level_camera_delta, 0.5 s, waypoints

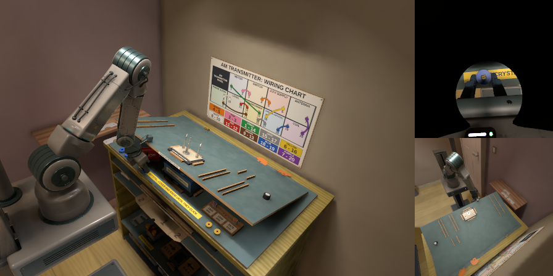R -237 855 990, 25 94 24, 70 0 -72, 32. Base. Camera 1700, 4 56 83, 100 -7 0

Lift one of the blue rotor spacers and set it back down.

R499500498500500500515 B500500500
